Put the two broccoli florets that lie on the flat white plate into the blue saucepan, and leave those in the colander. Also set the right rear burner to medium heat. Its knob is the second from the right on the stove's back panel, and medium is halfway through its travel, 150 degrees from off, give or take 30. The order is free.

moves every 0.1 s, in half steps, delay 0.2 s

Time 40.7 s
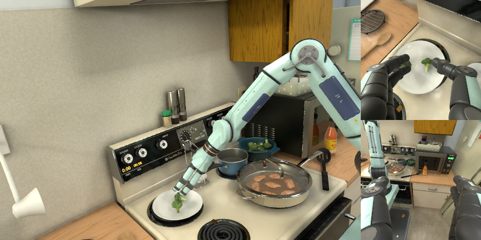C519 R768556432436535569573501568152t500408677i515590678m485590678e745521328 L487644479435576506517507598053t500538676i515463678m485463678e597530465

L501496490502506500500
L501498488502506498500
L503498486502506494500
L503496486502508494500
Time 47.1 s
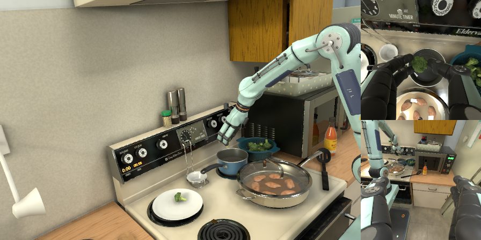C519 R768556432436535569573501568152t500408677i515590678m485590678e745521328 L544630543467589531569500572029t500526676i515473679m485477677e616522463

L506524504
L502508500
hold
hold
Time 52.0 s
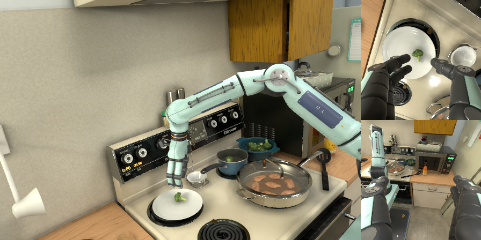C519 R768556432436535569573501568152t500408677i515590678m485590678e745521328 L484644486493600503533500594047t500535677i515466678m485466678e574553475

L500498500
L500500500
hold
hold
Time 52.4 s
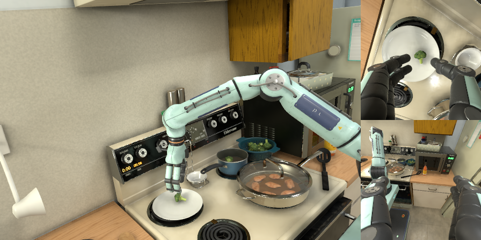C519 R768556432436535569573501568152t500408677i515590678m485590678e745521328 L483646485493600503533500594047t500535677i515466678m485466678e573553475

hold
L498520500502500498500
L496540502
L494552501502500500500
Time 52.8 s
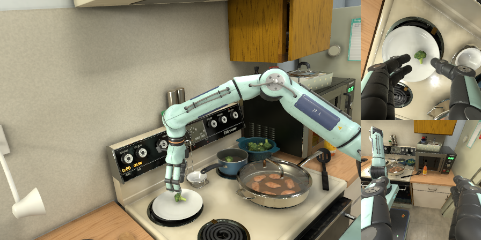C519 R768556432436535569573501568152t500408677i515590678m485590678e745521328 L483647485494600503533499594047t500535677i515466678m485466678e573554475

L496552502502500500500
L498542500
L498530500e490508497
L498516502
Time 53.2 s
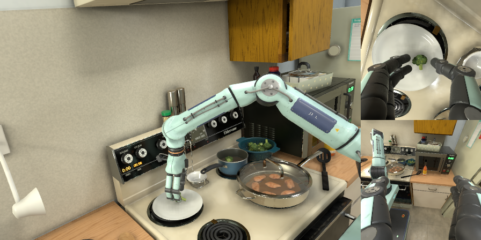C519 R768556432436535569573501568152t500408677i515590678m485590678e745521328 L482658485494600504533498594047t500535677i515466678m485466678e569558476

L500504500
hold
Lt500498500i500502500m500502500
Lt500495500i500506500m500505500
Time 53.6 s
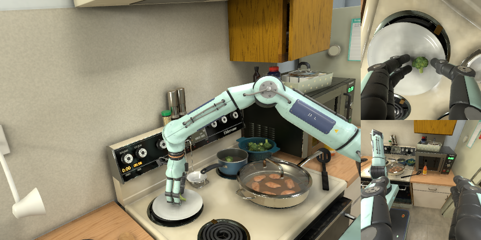C519 R768556432436535569573501568152t500408677i515590678m485590678e745521328 L482660485494600505533498594047t500535677i515466678m485466678e569559475

Lt500492500i500509500m500509500
Lt500490500i500511500m500510500
Lt500489500i500511500m500511500
Lt500498499i500502499m500502499
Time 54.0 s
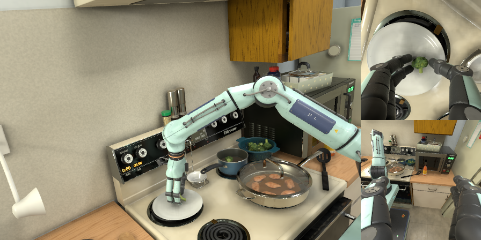C519 R768556432436535569573501568152t500408677i515590678m485590678e745521328 L482660486494600505533498594031t500527677i515474678m485474678e569559475

Lt500497498i500502498m500502498
Li500502498m500501499
Lt500494499i500504499m500503500
Lt500495499
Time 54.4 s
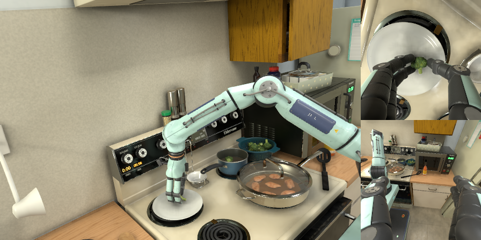C519 R768556432436535569573501568152t500408677i515590678m485590678e745521328 L482660486494600504533498594026t500525676i515476677m485476677e569559475

Lm500504499
Li500505499
hold
L500496500
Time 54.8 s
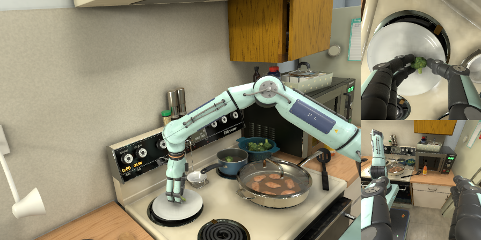C519 R768556432436535569573501568152t500408677i515590678m485590678e745521328 L482660485494600504533498594025t500524676i515476678m485477678e569559475

L502482502502500504500
L504464502501502506500
L508442503501502510500
L510424505503502512500
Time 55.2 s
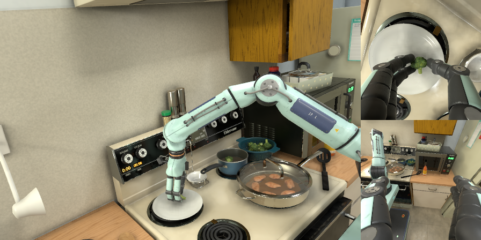C519 R768556432436535569573501568152t500408677i515590678m485590678e745521328 L482656486492600505534498594025t500524676i515476678m485477678e571556475

L517412509505504514500
L527406516504506518500
L544412528506508519500
L559426537507510517500
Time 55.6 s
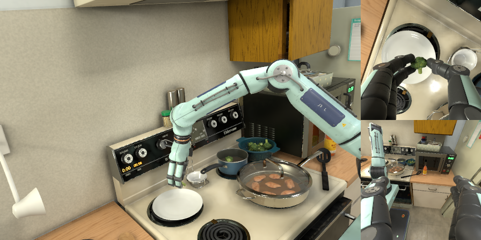C519 R768556432436535569573501568152t500408677i515590678m485590678e745521328 L486638488480598509537499593025t500524676i515477678m485477678e584542473

L572448546505512514500
L582468553505514512500
L585484557505514510500
L585492559503514508500
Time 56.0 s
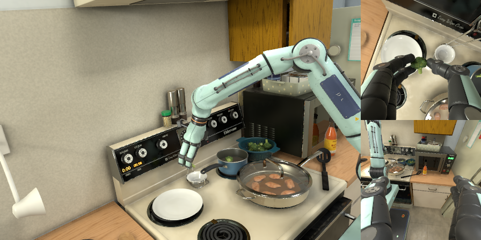C519 R768556432436535569574501568152t500408677i515590678m485590678e745521328 L501626498470594516545500589025t500524676i515477678m485477678e602528468

L583496563502514504500
L581498565502514502500
L578500569502514500500
L576500571500514498500
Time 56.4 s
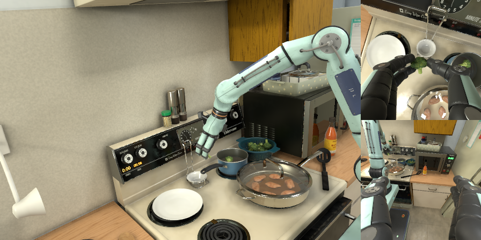C519 R768556432436535569573501568152t500408677i515590678m485590678e745521328 L519624512467592521554500584025t500524676i515477678m485477678e613522461

L572500572498514498500
L570502574496514496500
L570506576497514494500
L566512574497514494500
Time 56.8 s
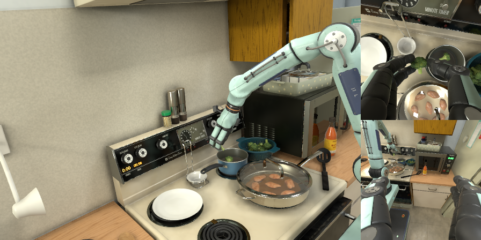C519 R768556432436535569573501568152t500408677i515590678m485590678e745521328 L535624528470593523563500578025t500524676i515477678m485477678e616521460

L555530561497512494500
L540546546497508494500
L524550526496504496500
L511540511498502498500
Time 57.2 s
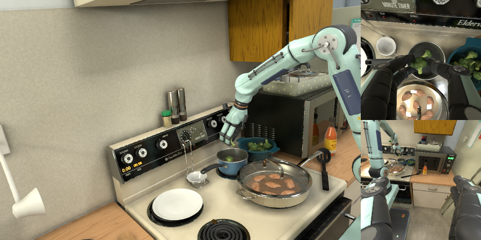C519 R768556432436535569573501568152t500408677i515590678m485590678e745521328 L547631541477595523569500572025t500524676i515477678m485477678e614523465

L506522502500500498500
hold
L500500500
hold
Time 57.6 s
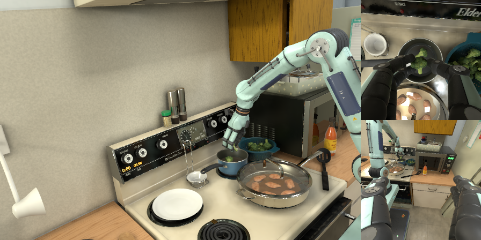C519 R768556432436535569573501568152t500408677i515590678m485590678e745521328 L549636542478595522569500572025t500524676i515477678m485477678e612525468

hold
L500522500
L500546500
L500560502
L500562500
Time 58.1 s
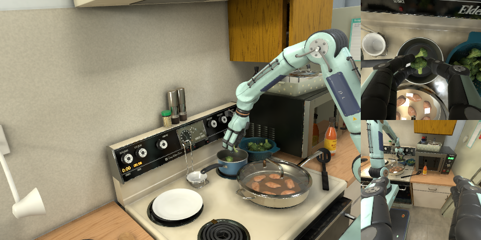C519 R768556432436535569573501568152t500408677i515590678m485590678e745521328 L549641543478595522569500572025t500524676i515477678m485477678e611526470

L500550500e479516516
L500536500t500497499i500503499m500502499
L498518498t500499500i500501500m500501500
L502506500500500500500t500501500i500499500m500499500
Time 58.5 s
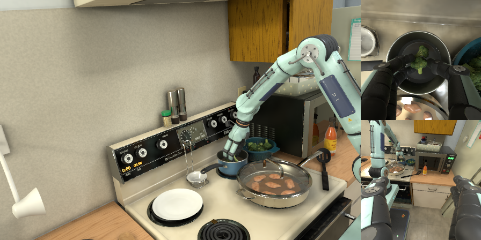C519 R768556432436535569573501568152t500408677i515590678m485590678e745521328 L548652543478595522569500572025t500524676i515477678m485477678e607529474

hold
Lt500501500i500499500m500499500
Lt500501500i500499500m500498500
Lt500503500i500496500m500496500
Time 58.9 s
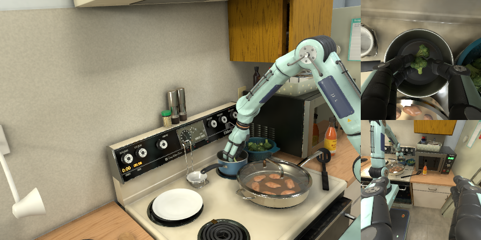C519 R768556432436535569573501568152t500408677i515590678m485590678e745521328 L549653543478595522569500572028t500526676i515475678m485476678e607530475

Lt500506500i500493500m500493500
Li500494500
Li500497500m500497500
hold
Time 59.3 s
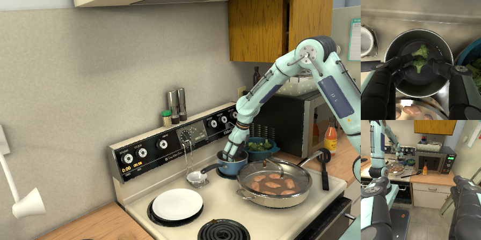C519 R768556432436535569573501568152t500408677i515590678m485590678e745521328 L549653543478595522569500572039t500531677i515470678m485470678e607530475

hold
hold
hold
hold
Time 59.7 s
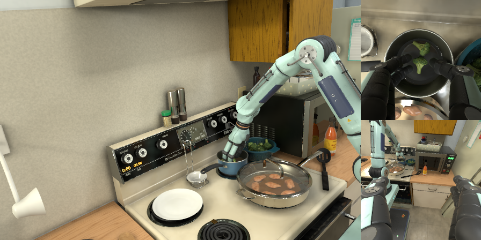C519 R768556432436535569573501568152t500408677i515590678m485590678e745521328 L549653543478595522569500572041t500532677i515469678m485469678e607530475

hold
hold
hold
hold
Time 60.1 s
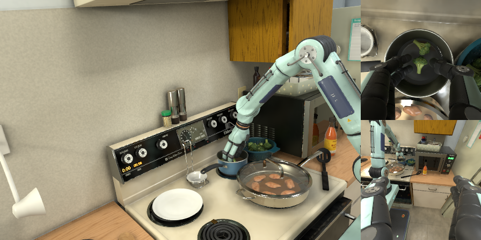C519 R768556432436535569573501568152t500408677i515590678m485590678e745521328 L549653543478595522569500572041t500532677i515469678m485469678e607530475

hold
L500474500
L500448500
L502424502506496501500
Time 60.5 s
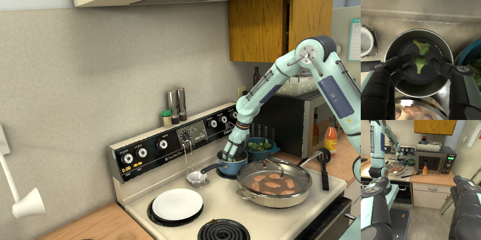C519 R768556432436535569573501568152t500408677i515590678m485590678e745521328 L549651543478595522569500572041t500532677i515469678m485469678e608529474

L503416508512494501500t500502500i500498500m500498500
L505426516522490502500t500506500i500495500m500495500
L506444523530486503500t500506500i500494500m500494500
L506462523532484503500i500496500
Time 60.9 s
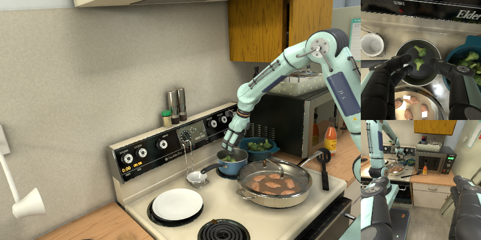C519 R768556432436535569573501568152t500408677i515590678m485590678e745521328 L549634545476592530566493575045t500534677i515467678m485467678e614523466

L506470523532484503500
L506476523532484503500
L506478523532484503500
L506484519526488502500
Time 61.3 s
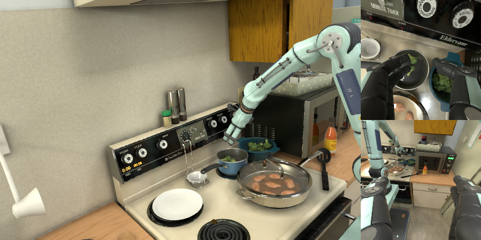C519 R768556432436535569573501568152t500408677i515590678m485590678e745521328 L550627551469582547557476579053t500538677i515463678m485463678e618520460

L505488512518492502500
L503492508512494501500
L503490510512494501500
L503492508512494501500
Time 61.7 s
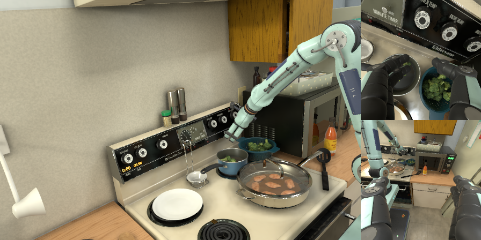C519 R768556432436535569573501568152t500408677i515590678m485590678e745521328 L551624554464574557551465578053t500538677i515463678m485463678e619519457

L503492506510494501500
L501492506510496503500
L501492506510496503500
L503496506510496501500
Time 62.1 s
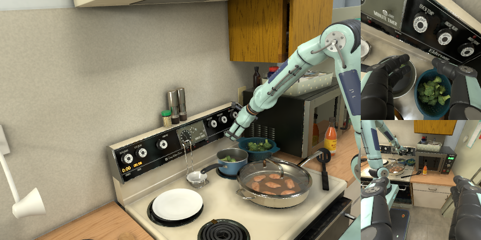C519 R768556432436535569573501568152t500408677i515590678m485590678e745521328 L551622555461570560548459578053t500538677i515463678m485463678e617519455

L501498506508496501500e479504486
L501496506508496501500
L502494504508496501500
L502494504508496501500
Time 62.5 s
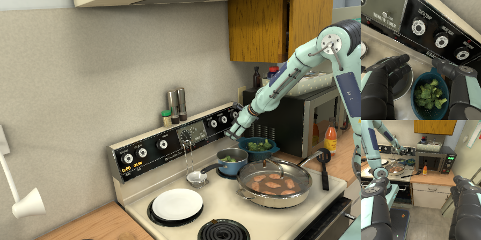C519 R768556432436535569573501568152t500408677i515590678m485590678e745521328 L552621557459565564546454576053t500538677i515463678m485463678e613520452

L503492510512494501500
L504486518522488502500
L508480525530484503500
L508478525534484503500
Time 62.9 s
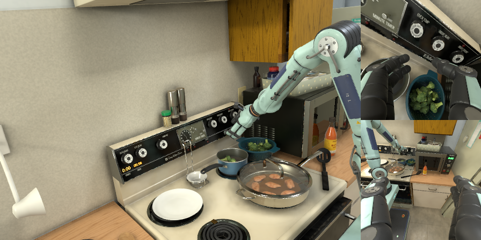C519 R768556432436535569573501568152t500408677i515590678m485590678e745521328 L552619560454558568542447574053t500538677i515463678m485463678e610521450

L508480525534484505500
L508480525532486505500
L508484523526488502500
L505486516520490502500
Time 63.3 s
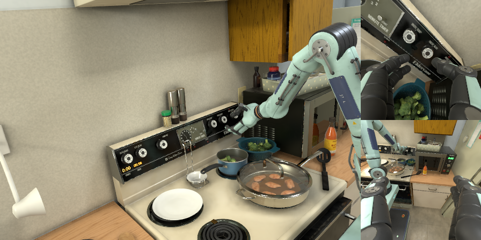C519 R768556432436535569573501568152t500408677i515590678m485590678e745521328 L554614565445539574536431563053t500538677i515463678m485463678e609522455

L503492508514492501500
hold
hold
L498500500
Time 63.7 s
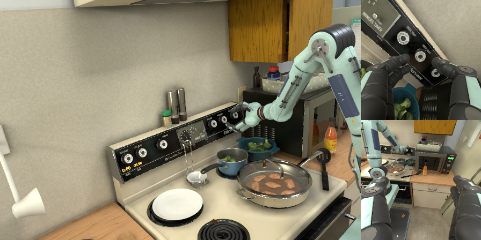C519 R768556432436535569573501568152t500408677i515590678m485590678e745521328 L554612568441531574533425557053t500538677i515463678m485463678e611522460

hold
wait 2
L489506513
L478514528
L471518538
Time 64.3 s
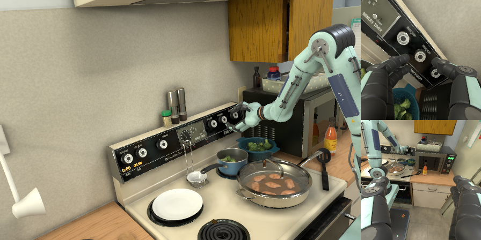C519 R768556432436535569573501568152t500408677i515590678m485590678e745521328 L553612568441531574533425557053t500538677i515463678m485463678e613523463

L471516538
L475510530
L482508519
L491504509
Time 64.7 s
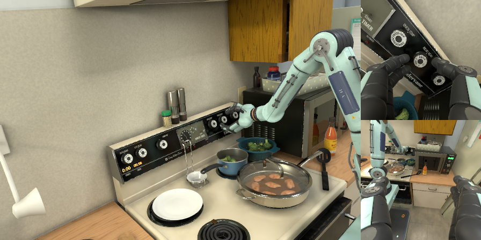C519 R768556432436535569574501568152t500408677i515590678m485590678e745521328 L547616576441531574533425558053t500538677i515463678m485463678e620526476

hold
hold
Lt500498500i500502500m500502500
Lt500495500i500506500m500505500
Lt500491500i500509500m500508500
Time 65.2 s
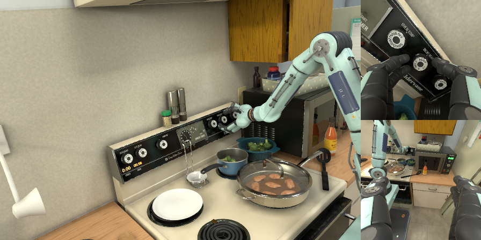C519 R768556432436535569573501568152t500408677i515590678m485590678e745521328 L546616578441531574533425558053t500538677i515463678m485463678e621527478

Lt500490500i500511500m500510500
Lt500495500i500505500m500510500
Li500505500m500505500
Lt500499500i500501500m500500499
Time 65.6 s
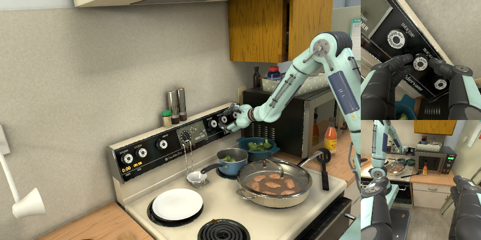C519 R768556432436535569573501568152t500408677i515590678m485590678e745521328 L546616578441531574533425557034t500529677i515473678m485473678e621527478

Lt500493498i500505499m500503499
Lt500487496i500509497m500508498
Lt500484495i500512496m500511497
Lt500489497i500508497m500507498
Lt500490497
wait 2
L500500500489506515500
L500500500475514532500
L500500500462520547500
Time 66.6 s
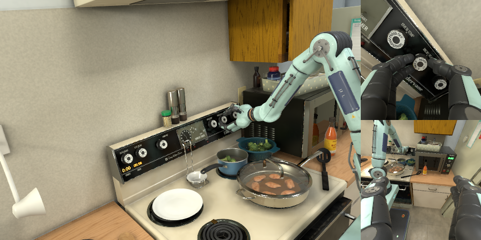C519 R768556432436535569573501568152t500408677i515590678m485590678e745521328 L546616578441531574537428559031t500528676i515475678m485474678e621527479

L500500500453524558500t500489497i500508498m500507498
L500500498448526566500t500488496i500509498m500509498
L500500498446528568500t500486495i500511497m500510497
L498500500444530572500t500485495
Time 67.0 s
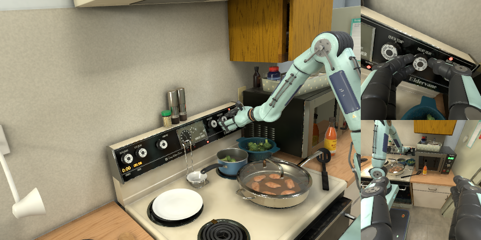C519 R768556432436535569573501568152t500408677i515590678m485590678e745521328 L546616578441531574569473567031t500528676i515475678m485474678e623528480

L498500498442530573500e536508525
L498500498441530575500i500510497
L498500500439532577500e559516537
L498498500437532579500
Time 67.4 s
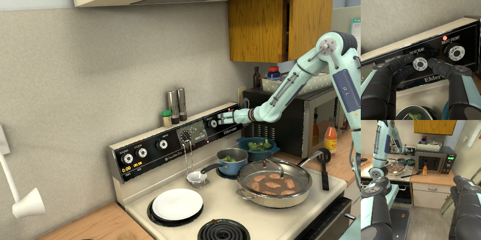C519 R768556432436535569574501568152t500408677i515590678m485590678e745521328 L546617578441531574579541546031t500528676i515475678m485474678e630529484

L498498500437532579500e578532551
L498498500441532577500
L498496500444530572500
L498496500453524560500e566546546
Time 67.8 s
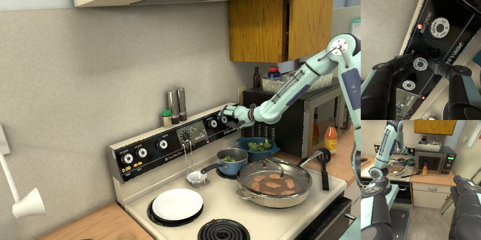C519 R768556432436535569573501568152t500408677i515590678m485590678e745521328 L546617578441531575543590497031t500528676i515475678m485474677e645535495

L498496500464518549500
L498496500477512530500
L498496500491504513500
hold
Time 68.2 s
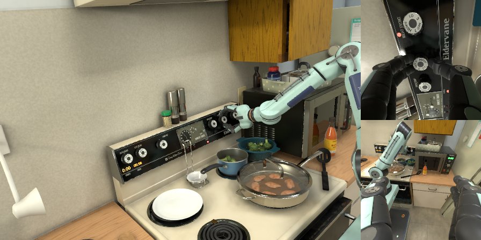C519 R768556433436535569573501568152t500408677i515590678m485590678e745521328 L546617578441531574507594466031t500528676i515476678m485475677e656543502

hold
hold
L498496500502500498500
hold
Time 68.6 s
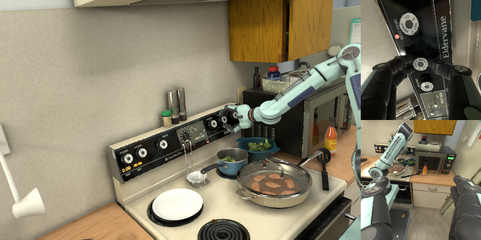C519 R768556432436535569573501568152t500408677i515590678m485590678e745521328 L546617578441531574505593465031t500528676i515476678m485475677e657544503

hold
Lt500489497i500507498m500506498
Lt500497499i500502499m500502499
L500496500t500501500i500499500m500499500
hold
Li500499500m500499500
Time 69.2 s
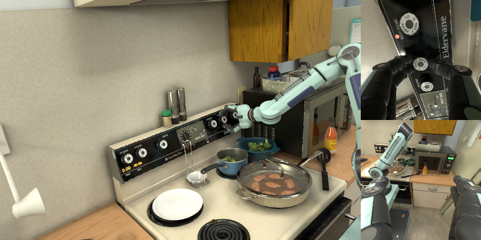C519 R768556432436535569573501568152t500408677i515590678m485590678e745521328 L546617578441531574505593465032t500530677i515476678m485475677e656544502

Lt500499500i500498500m500498500
Lt500502499i500496500m500496500
Lt500504499i500493500m500494500
Lt500504499
hold
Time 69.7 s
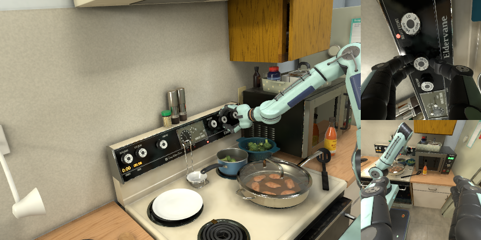C519 R768556432436535569573501568152t500408677i515590678m485590678e745521328 L546616578441531574505594465039t500533677i515472678m485472677e656544502

L504500496t500502500i500497500m500497500
L518492477t500504500i500494500m500494500
L532482459t500506500i500492500m500492500
L545476442e546472456
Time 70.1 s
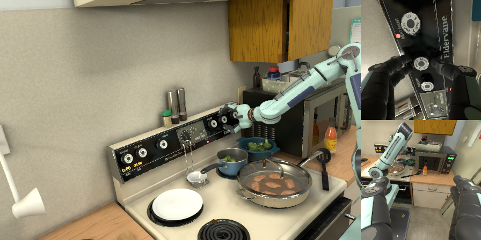C519 R768556432436535569573501568152t500408677i515590678m485590678e745521328 L547616577441531574505594465047t500536676i515467678m485467677e658543501

L552474436
L545478448
L531484463
L514492481
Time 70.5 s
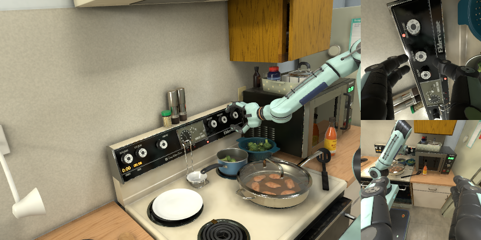C519 R768556432436535569573501568152t500408677i515590678m485590678e745521328 L557611564441531575506594465059t500542676i515460678m485460677e667536490

hold
hold
hold
hold
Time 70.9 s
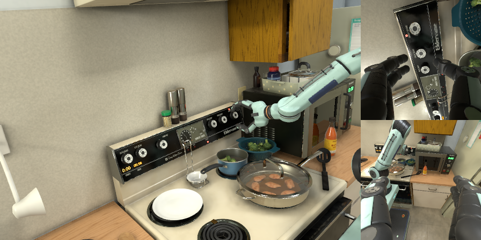C519 R768556432436535569573501568152t500408677i515590678m485590678e745521328 L559609561441531575505594465060t500542676i515460678m485460677e669536488

hold
hold
hold
hold
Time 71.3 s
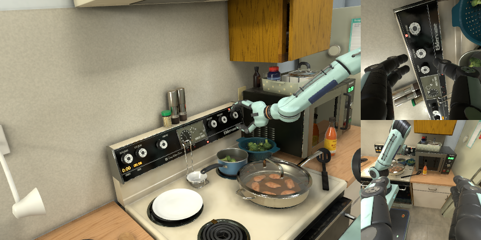C519 R768556432436535569573501568152t500408677i515590678m485590678e745521328 L559609561441531575505594465060t500542676i515460678m485460677e669536488

hold
hold
hold
